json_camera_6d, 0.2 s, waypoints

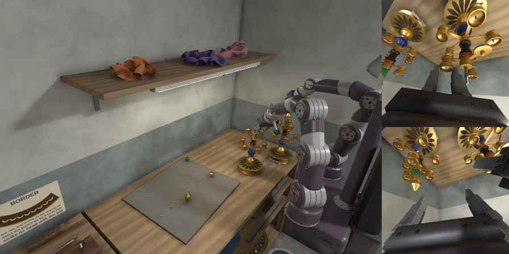R 532 -106 1324, -35 49 80, -83 22 -50, 94. L 408 10 1321, -7 45 89, -100 2 -9, 30. Base. Camera 843, 2 -90 -43
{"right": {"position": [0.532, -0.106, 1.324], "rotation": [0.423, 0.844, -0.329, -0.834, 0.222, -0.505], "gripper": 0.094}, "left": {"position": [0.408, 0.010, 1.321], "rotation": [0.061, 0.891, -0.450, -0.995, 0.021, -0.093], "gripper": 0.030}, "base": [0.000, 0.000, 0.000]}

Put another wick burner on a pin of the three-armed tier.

{"right": {"position": [0.532, -0.106, 1.324], "rotation": [0.424, 0.844, -0.329, -0.834, 0.222, -0.505], "gripper": 0.094}, "left": {"position": [0.408, 0.011, 1.321], "rotation": [0.061, 0.891, -0.451, -0.995, 0.021, -0.093], "gripper": 0.045}, "base": [0.000, 0.000, 0.000]}
